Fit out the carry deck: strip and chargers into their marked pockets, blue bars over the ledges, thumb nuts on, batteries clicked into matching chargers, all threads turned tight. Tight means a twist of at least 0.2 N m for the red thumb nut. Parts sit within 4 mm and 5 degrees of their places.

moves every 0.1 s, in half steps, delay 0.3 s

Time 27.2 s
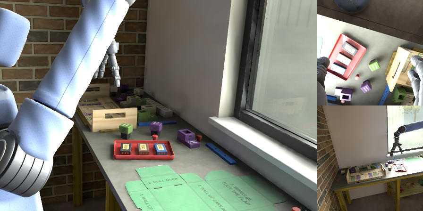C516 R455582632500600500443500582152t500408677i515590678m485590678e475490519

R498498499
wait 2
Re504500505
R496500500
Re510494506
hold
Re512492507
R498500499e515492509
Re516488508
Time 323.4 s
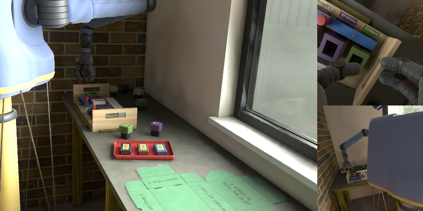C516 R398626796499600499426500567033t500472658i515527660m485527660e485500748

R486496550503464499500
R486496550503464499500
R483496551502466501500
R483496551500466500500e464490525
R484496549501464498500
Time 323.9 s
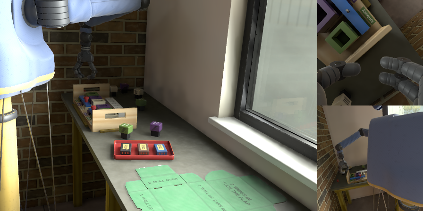C516 R395625812499600499406500535033t500472658i515527660m485527660e477497755

R484496549503464499500
R484500549502464501500
R485504552502466501500
R485514552503466499500
R486526550501466498500e457526528
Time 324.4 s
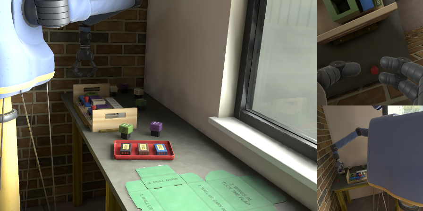C516 R391625826500600499400500501033t500472658i515527660m485527660e466495762

R487546544501468498500
R488562535503474499500
R492556521503484499500
R496542507
R498520499
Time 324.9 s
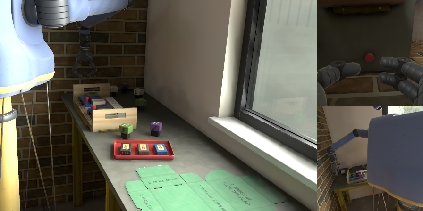C516 R388632841500600499405499469033t500472658i515527660m485527660e455499769

R498504496502500501500
hold
hold
R496504500500494500500
R496510500500486500500
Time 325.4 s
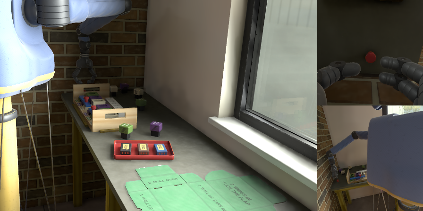C516 R387641844500600499408499462033t500472658i515527660m485527660e452505771

R498518499501480498500
R498524499501474498500
R497526498500470500500
R497526501502470501500e484506507
R500528500503472499500e487508506
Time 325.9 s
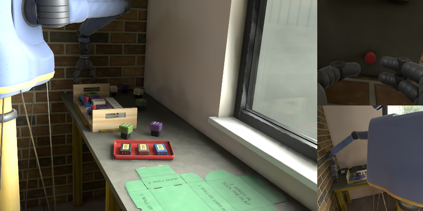C516 R387644844500600500412500453033t500472658i515527660m485527660e451506772

R498524499501476498500e486512508
R497522498500486500500
R497522498500494500500
R498520499
R498514499
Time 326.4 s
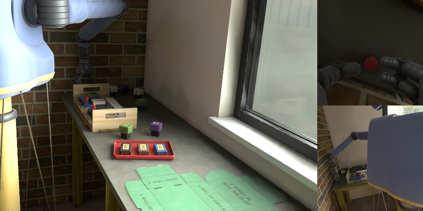C516 R387652844500600500428500431033t500472658i515527660m485527660e447507773

R497508498
hold
hold
R499498497
hold
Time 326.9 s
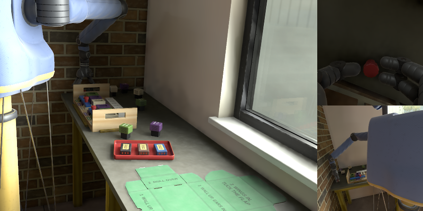C516 R387657844500600500429500429033t500472658i515527660m485527660e446511774

hold
Rt500508500i500492500m500492500
Rt500512500i500488500m500488500
Rt500508500i500492500m500492500
Rt500502498i500498498m500498498
Rt500507495i500495496m500494496
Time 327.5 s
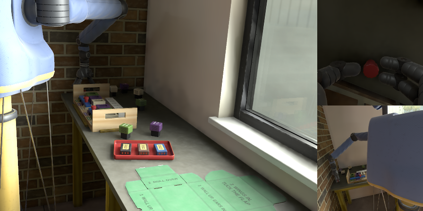C516 R387657844500600500429500429032t500472658i515527660m485527660e446511774

Rt500509493i500494495m500492495
R498484499t500509495i500494497
R497464498t500510496i500492497m500490496
R498438496500498500500
R498414492500496500500e513442489
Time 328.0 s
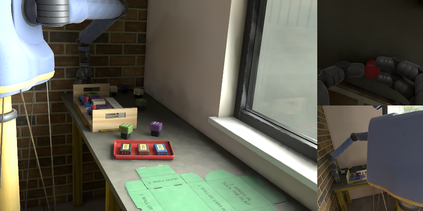C516 R387657844500600500429500429016t500480657i515518659m485520659e446511774

R500398481500490500500t500511495i500490496m500489495e519428484
R505398465500482500500e525426478
R507412450500474500500t500512494i500489496m500488495
R509434438498468499500t500514493i500488495m500486494
R511456432498464499500t500515492i500487494
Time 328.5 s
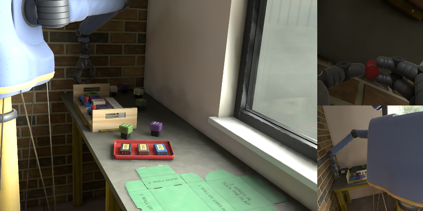C516 R387640842500600501432500427015t500481657i515518659m485519659e451498771

R511476432498464499500m500485493
R509490431497464501500i500487494
R509494431497462501500e525476478
R510494429498462499500
R510494429498464499500
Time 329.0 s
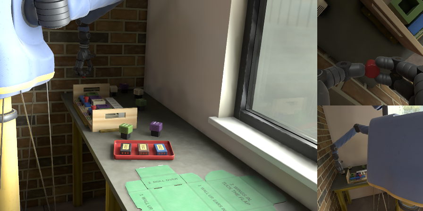C516 R390624825500600501457501410014t500481657i515518659m485519659e461482763

R510496429498464499500
R511494432500464500500
R509496431499464502500
R509498431497464501500e522486478
R510506429498464499500
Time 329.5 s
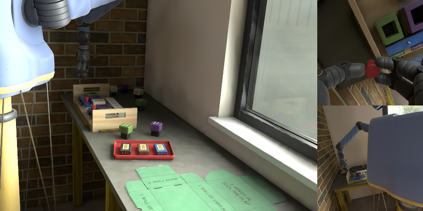C516 R394623806501600501492501400014t500481657i515517659m485519659e468475756

R509514431498464499500e535524481
R509534435498468499500e550562483
R510558445500472500500e552596487
R507566462500480500500e535590496
R501554482498490499500
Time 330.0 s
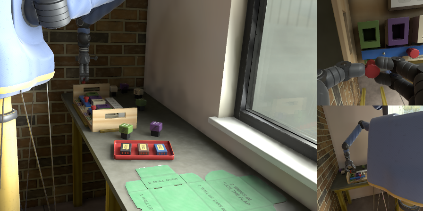C516 R397624787500600500527500404014t500481657i515517659m485519659e476474749

R494532494498484499500
R494512499500462500500t500512494i500489495m500488494
R497500498502440501500t500510496i500491496m500489495e522526487
R499496497502424501500t500512495i500489495m500488494
R502498497500416500500t500514493i500488494m500486493
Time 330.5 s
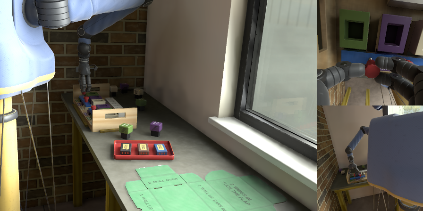C516 R399639779500600499545499411014t500481657i515517659m485519659e482491750

R497496501501410498500t500516491i500487493
R495496501501408498500m500485493
R496498500500408500500e495482501
R498498496502406501500t500515492
R499496497502406501500e493480500
